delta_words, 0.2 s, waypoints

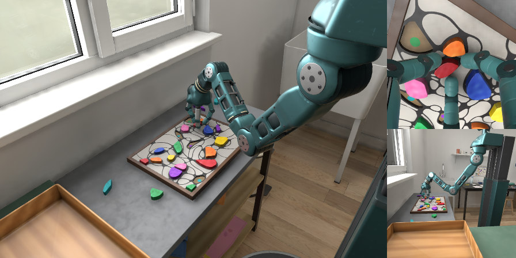R 18 632 932, 0 100 0, 79 0 -62, 28, tips 0 -23 152, 19 11 152, -19 11 152. Base. Camera 1447, 0 58 81, 100 1 0

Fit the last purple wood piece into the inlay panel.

R up 6 open 1t500500500i501500500m500499500 B500500500
